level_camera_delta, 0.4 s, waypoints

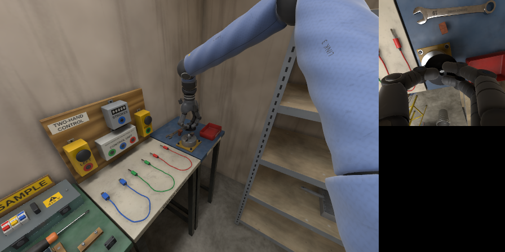R 1 471 749, 1 100 0, 76 -1 65, 5, tips 0 -17 158, 15 10 161, -15 11 160. Base. Head -13 31. Camera 582, 0 53 85, 100 0 0

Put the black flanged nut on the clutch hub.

R495509478499466500495t500516491i500484490m500486491 B500500500 E501499
